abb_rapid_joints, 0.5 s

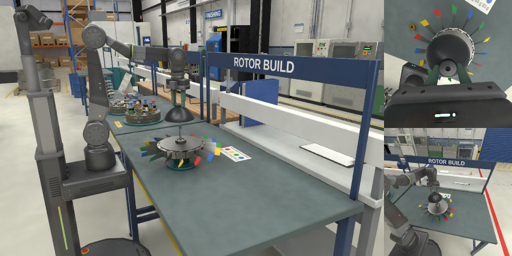R joints 10 12 84 0 83 140, 437 -133 307, 0 1 -100, 49 -87 -1, 43. Torso joints 472. Base. Camera -49 -1368 593, 39 87 -29, 91 -42 -3
MoveAbsJ [10.1,12.3,84.4,0.3,83.4,140.2], vmax, fine, tool0;
g_MoveTo 43.0;
Set_torso [472.1];
Set_base [0.0,0.0,0.0];

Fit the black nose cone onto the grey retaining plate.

MoveAbsJ [13.6,13.3,86.5,-0.1,80.2,139.7], vmax, fine, tool0;
g_MoveTo 33.0;
Set_base [0.0,0.1,0.0];
